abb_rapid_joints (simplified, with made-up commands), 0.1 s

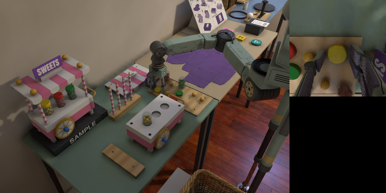R joints 53 95 -88 101 -85 91 -32, 734 -22 34, -1 0 -100, 98 -17 -1, 53. Torso joints 600. Base. Camera 237 963 936, 38 -65 -66, -87 -49 -3
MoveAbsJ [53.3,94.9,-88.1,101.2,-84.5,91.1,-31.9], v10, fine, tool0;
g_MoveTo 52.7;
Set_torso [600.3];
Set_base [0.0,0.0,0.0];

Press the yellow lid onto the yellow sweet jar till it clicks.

MoveAbsJ [53.4,94.6,-88.4,101.5,-84.9,90.8,-31.8], v40, fine, tool0;
g_MoveTo 12.8;
Set_base [-0.2,0.1,0.0];
